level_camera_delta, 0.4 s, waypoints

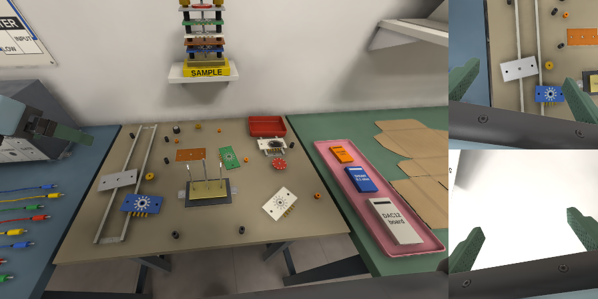R 379 -34 278, -7 20 98, -66 73 -19, 110. L -329 218 235, 8 87 49, 99 0 -17, 110. Base. Head -5 48. Camera 432, 0 74 67, 100 0 0

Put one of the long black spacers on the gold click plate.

R485465480542478476500 L500499500 B501500500
